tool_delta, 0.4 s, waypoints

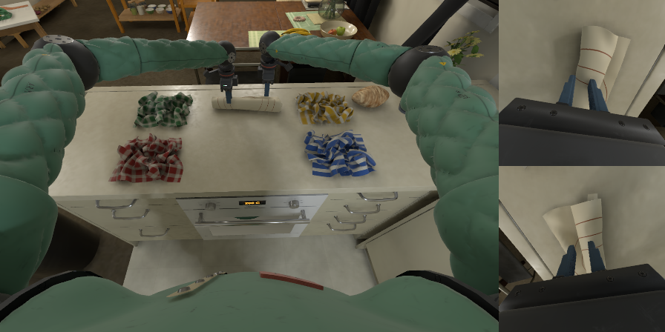R 81 585 829, 0 100 0, -6 0 -100, 24. L -95 610 809, 0 100 0, 7 0 100, 24. Base. Head 0 55. Camera 1582, 0 82 57, 100 0 0

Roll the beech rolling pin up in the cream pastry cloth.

R500500500 L501519503500500500500 B500500500
